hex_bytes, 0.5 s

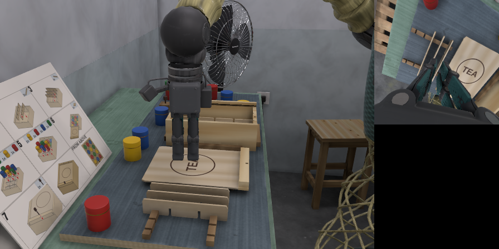R -5 318 640, 0 100 0, 2 0 100, 12. Base. Camera 469, 0 38 92, 100 1 0

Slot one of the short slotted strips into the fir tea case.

81062DA307FD80F9ADADB800800800
